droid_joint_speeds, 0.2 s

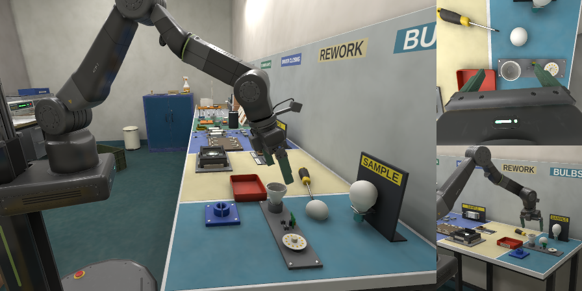R joints 30 53 64 11 45 -28, 628 -375 928, 34 -5 -94, -16 -99 0, 110. Torso joints 480. Camera 309 -865 1169, 29 91 -29, 95 -31 -2

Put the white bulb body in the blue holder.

[0.00, 0.00, 0.03, 0.01, -0.07, -0.01, 0.31, 0.000]
